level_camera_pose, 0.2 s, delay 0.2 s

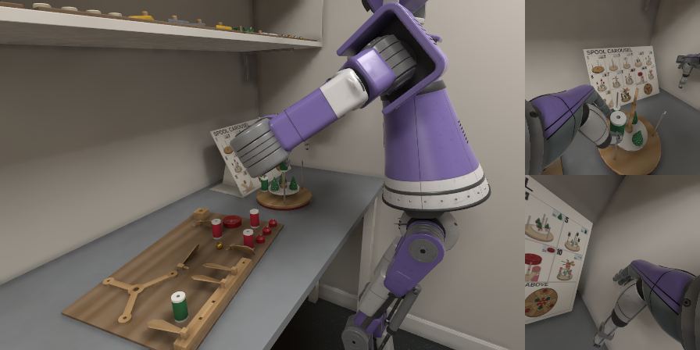R 184 329 1429, -5 91 42, -12 -42 90, 96, tips 15 -12 123, 21 106 124, 4 106 125, -13 107 122. L 56 318 1039, 36 82 44, 74 4 -67, 12, tips 15 -27 124, 16 -64 126, 6 -45 63, -10 -43 55. Base. Camera 501, -1 33 94, 100 4 0
R546582607495591542488458590096t500500500i500500500m500500500r500500500 L514580510536582544574504433012t500500500i500500500m500500500r500500500 B500500500

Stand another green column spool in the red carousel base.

L514582510536582544574504433000t501484495i502516495
